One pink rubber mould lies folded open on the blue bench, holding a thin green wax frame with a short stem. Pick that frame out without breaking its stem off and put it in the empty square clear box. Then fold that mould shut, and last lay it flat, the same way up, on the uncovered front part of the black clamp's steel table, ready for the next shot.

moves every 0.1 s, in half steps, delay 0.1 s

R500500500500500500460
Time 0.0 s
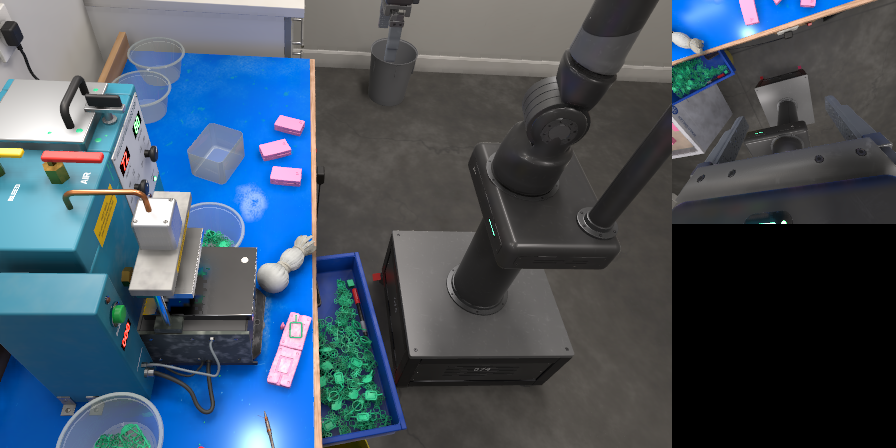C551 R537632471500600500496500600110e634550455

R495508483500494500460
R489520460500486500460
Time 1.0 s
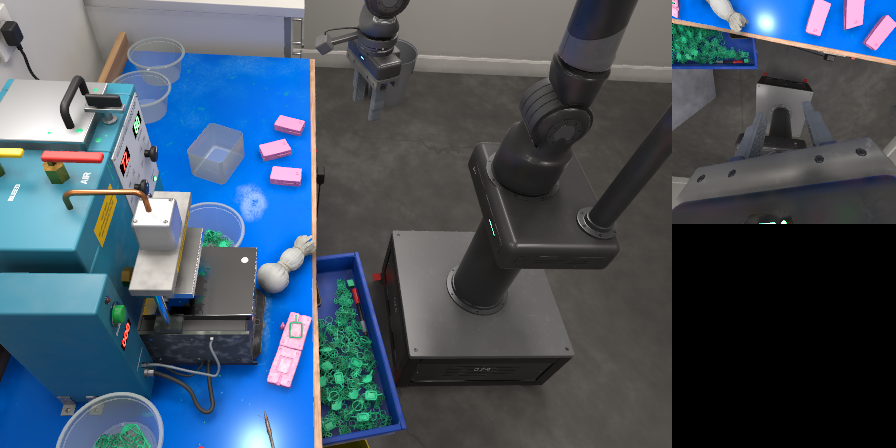C551 R527649437500600500453500588047e619550453

R474548405500464500500
R474548405499464502500
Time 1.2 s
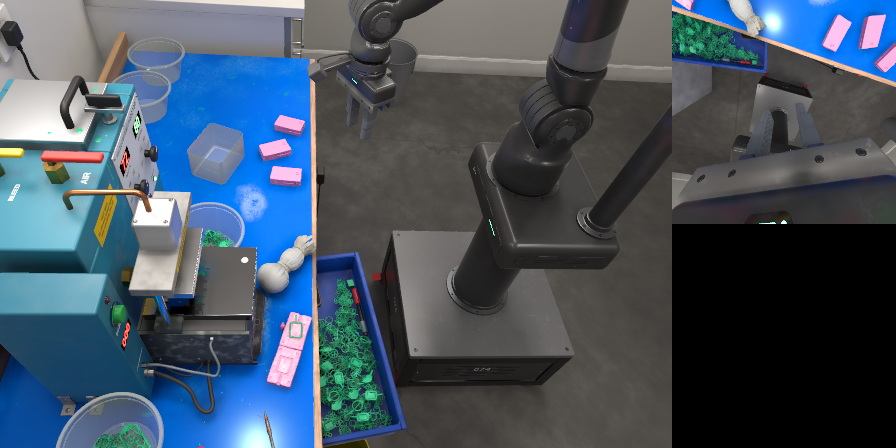C551 R524654427501600501442500581033e612551452

R471548405499464502500
R472548403499464502500
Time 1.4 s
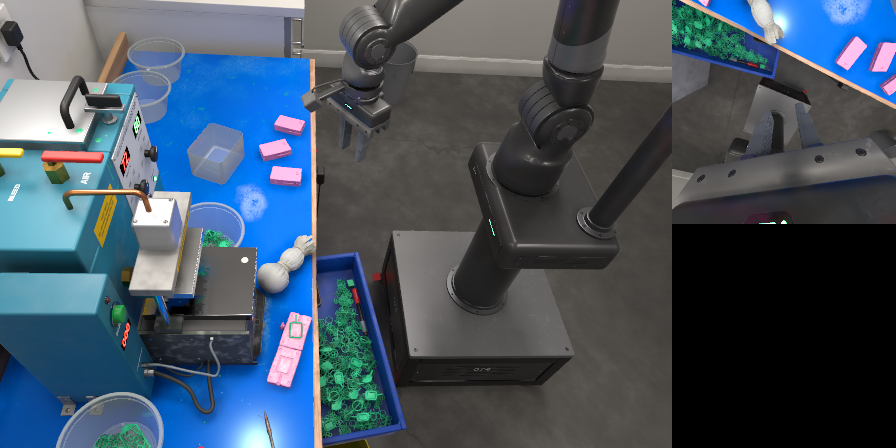C551 R521660417500600500432500573033e605553450

R472550403500464500500
R473550406499464502500
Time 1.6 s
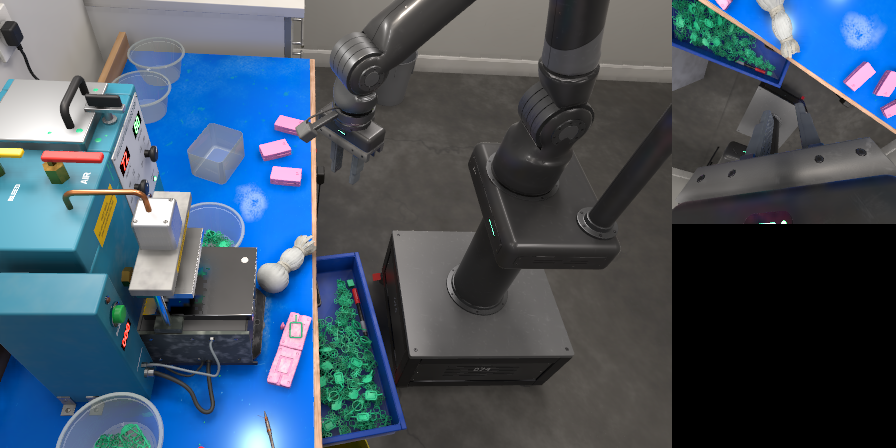C551 R519665407500600500423500564033e598555447

R473550406497464500500
R473548406497466500500
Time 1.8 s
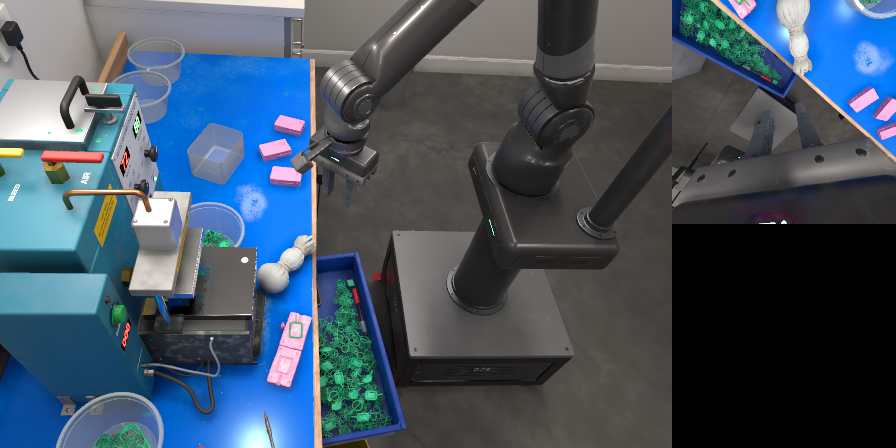C551 R516670397500600500415500553033e590558443

R472548403500464500500
R471548405500464500500
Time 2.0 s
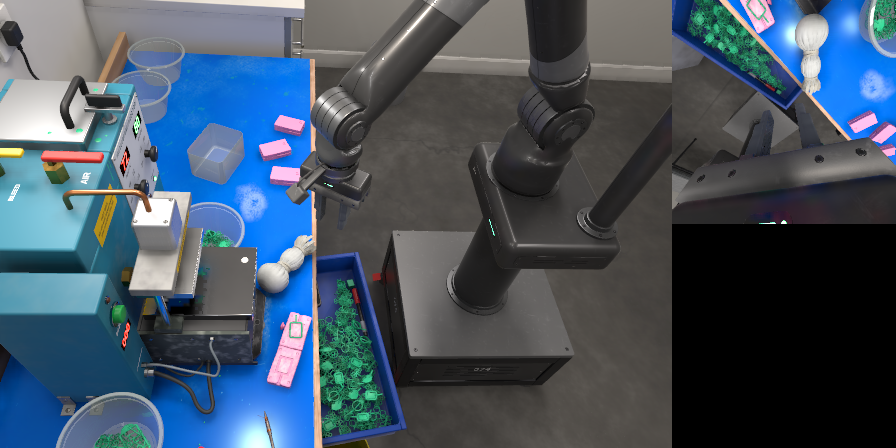C551 R513675388500600500409500542033e582562439

R471548405499464502500
R471548405499466502500
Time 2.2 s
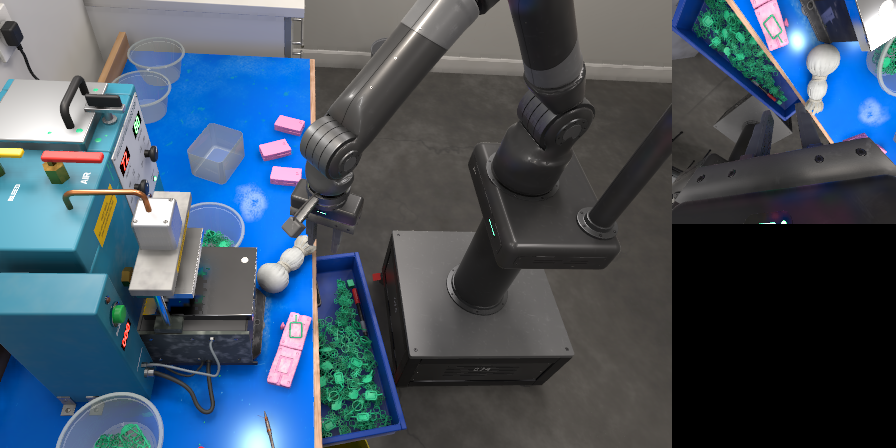C551 R510680378501600500404501530033e575567434

R473548406499464502500
R474548407499466502500
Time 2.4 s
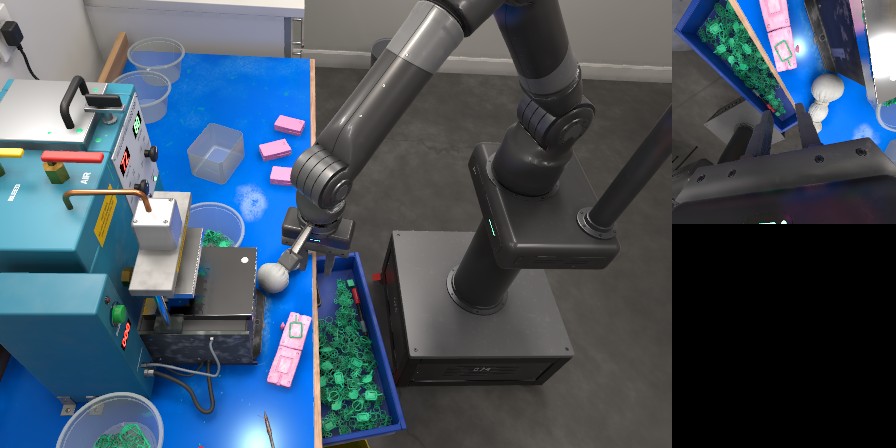C551 R507685368500600500402500517033e569573429

R479540421499470502500
R484530441500478500500
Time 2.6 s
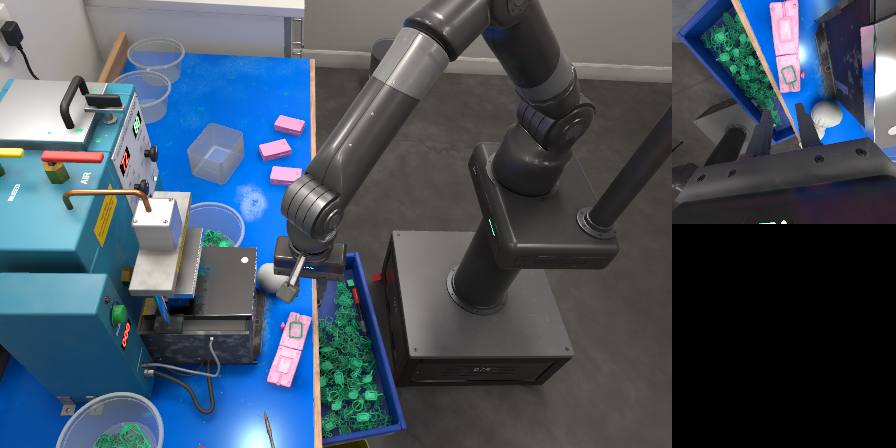C551 R504690358500600500400500505033e563579423

R488518467499486502500
R494508485
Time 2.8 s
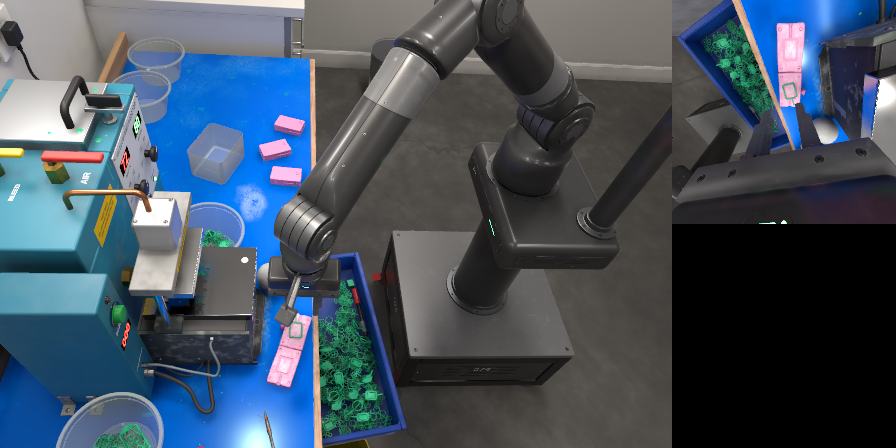C551 R502693353501600501400501498033e560584419

hold
hold
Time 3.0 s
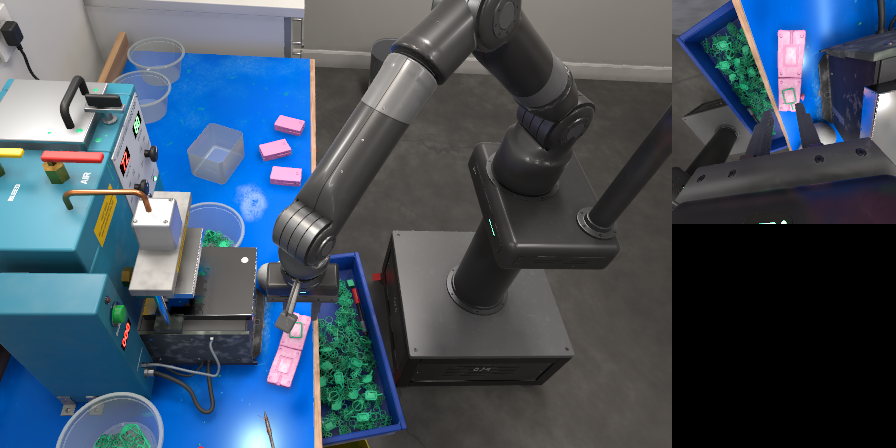C551 R502693352500600500400500496033e559585418

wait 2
R497530500
R493562499
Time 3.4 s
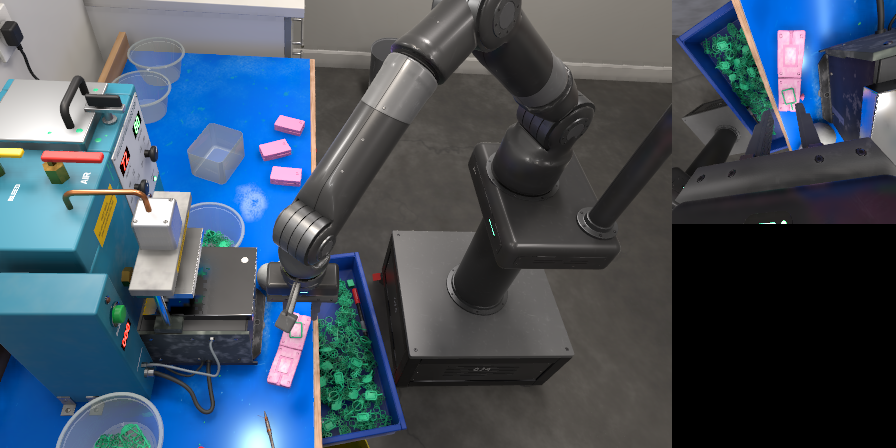C551 R502693352500600500400500496033e559585418

R490582500501498498500
R490576500
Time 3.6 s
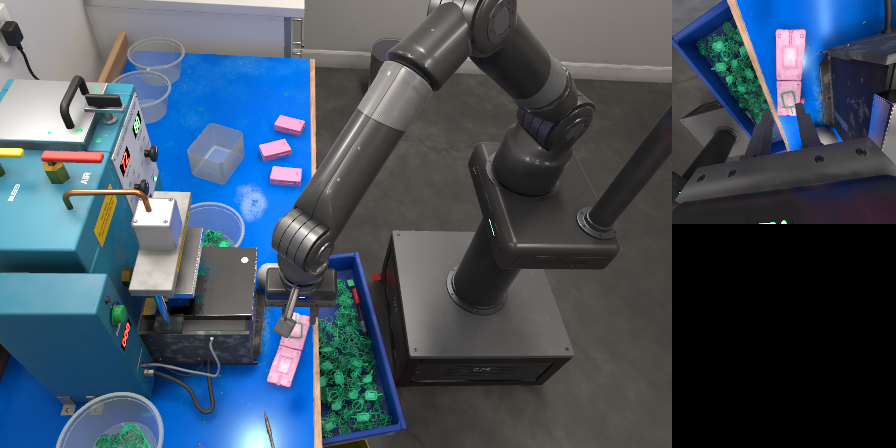C551 R501700352500600500400500496033e557588417

R494562501
R498540499
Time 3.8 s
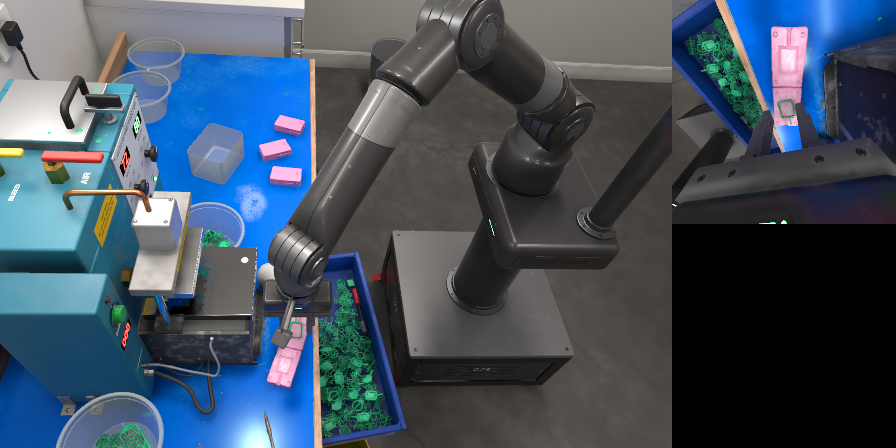C551 R500708352500600501400500496033e554593415

R500518500
R500506500
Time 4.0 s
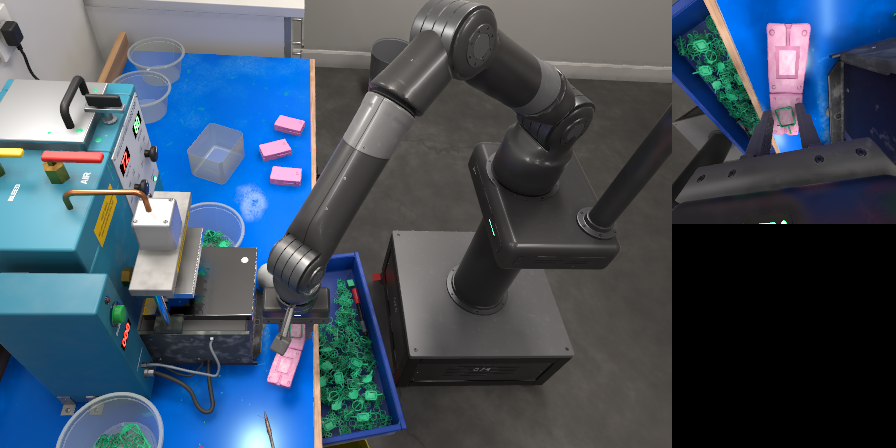C551 R500713352500600500400500496032e552596414

hold
hold
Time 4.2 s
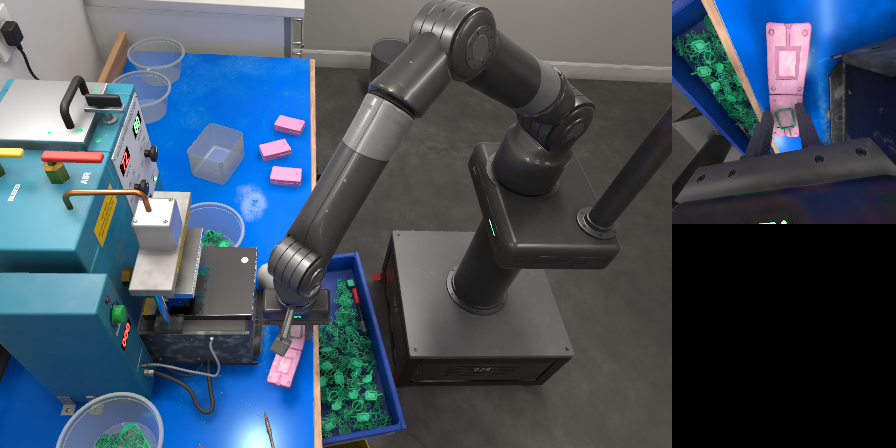C551 R500713352500600500400500496032e552595414

R500500500500500500497
hold
R500498500
hold
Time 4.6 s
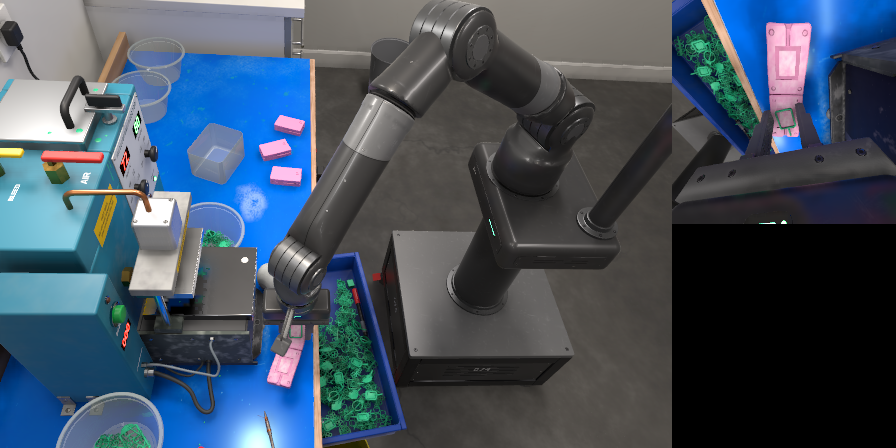C551 R500713352500600500400500496030e552595414

R500498500500500500497
hold
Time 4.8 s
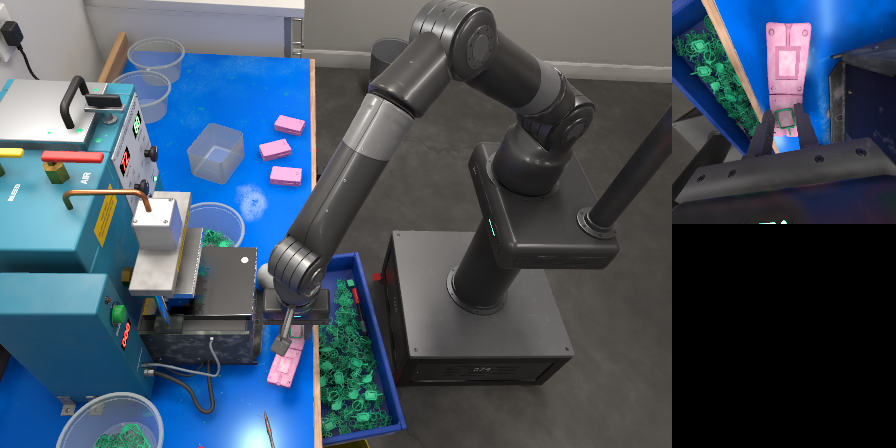C551 R500713352500600500400500496027e552595414

R500498500500500500497
hold
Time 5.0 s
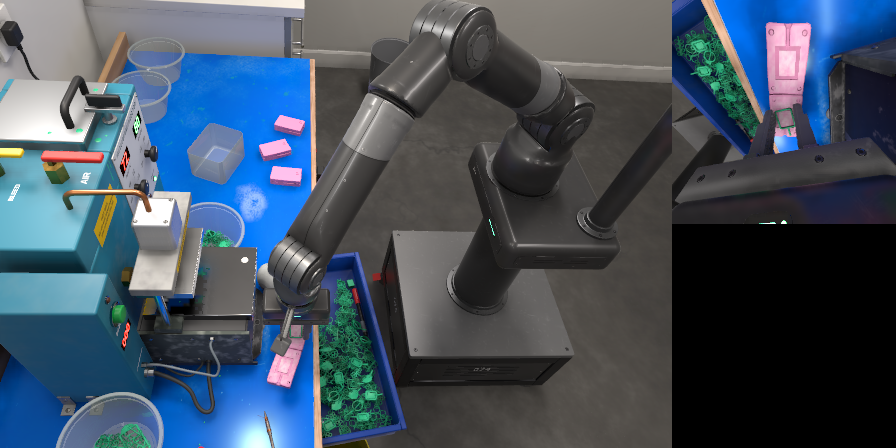C551 R500713352500600500400500496024e552595414

R500500500500500500497
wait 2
R503472500
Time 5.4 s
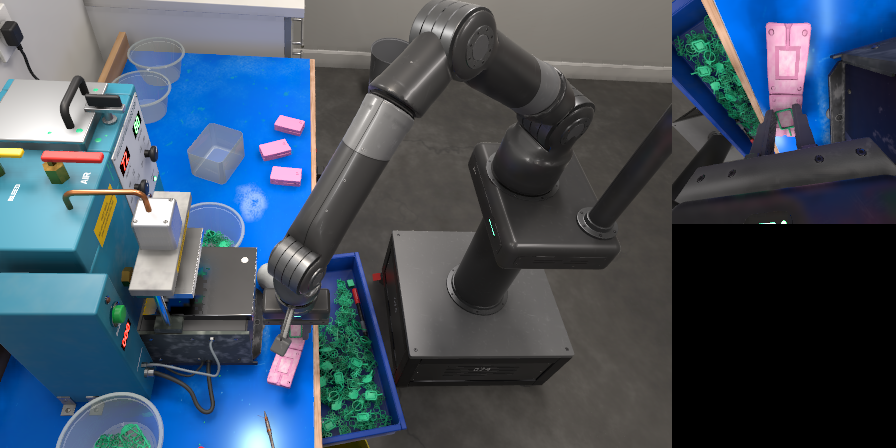C551 R500713352500600500400500496024e552595414

R503442503
R502422510
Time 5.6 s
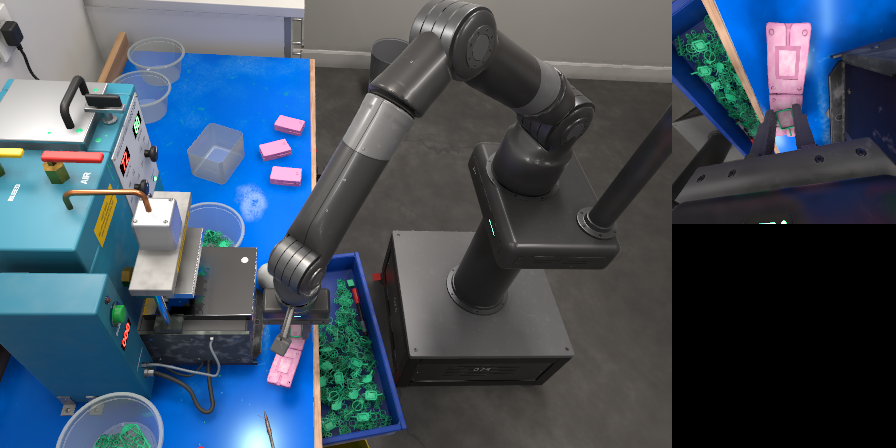C551 R500711352500600501400500496024e553595414

R501422524
R497432554
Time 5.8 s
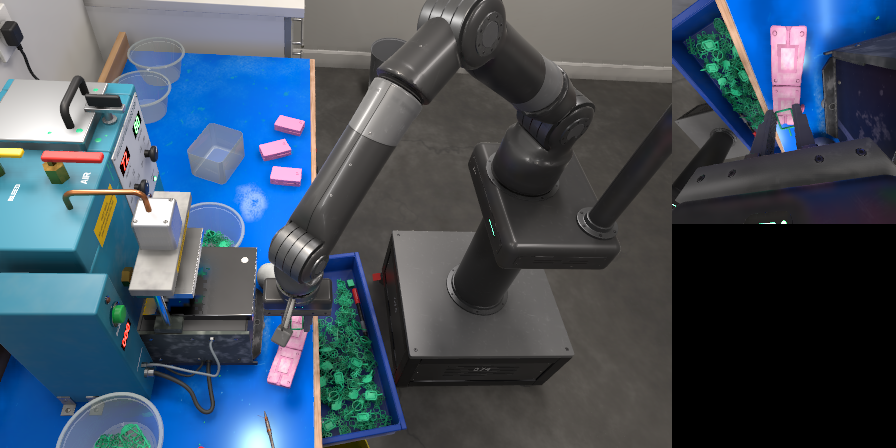C551 R500703353500600500400500496024e555590416

R490448582
R485466601
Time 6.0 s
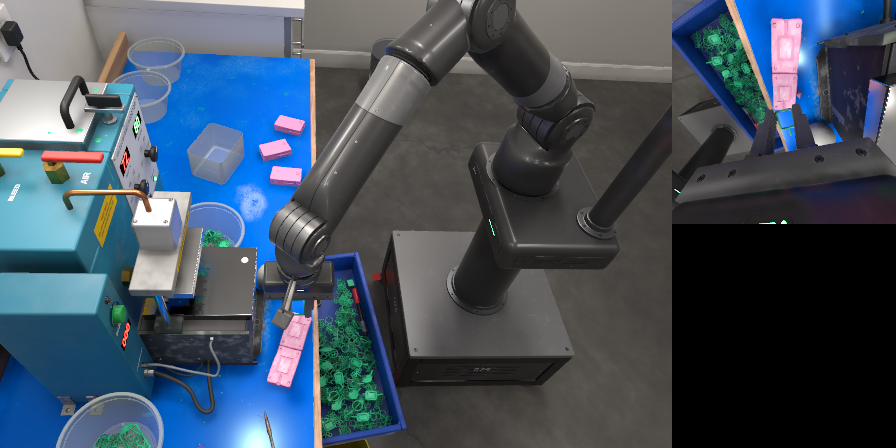C551 R500694360500600500400500496024e559583424

R482476606
R474482610
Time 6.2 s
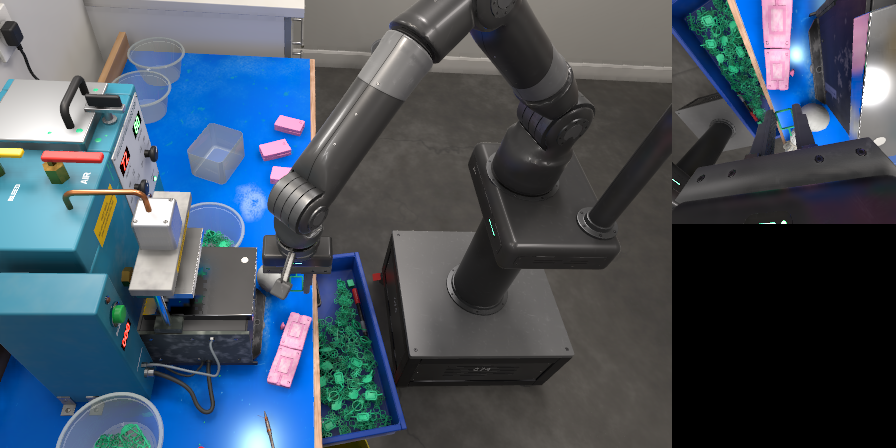C551 R499692367500600500400500496024e560581427

R469484609
R463486606500500500500
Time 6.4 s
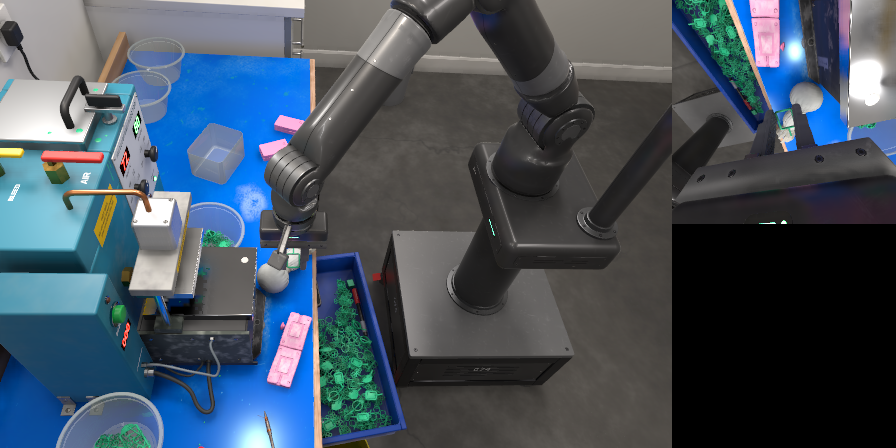C551 R496690379500600500400500496024e561578434

R459490605
R453492603
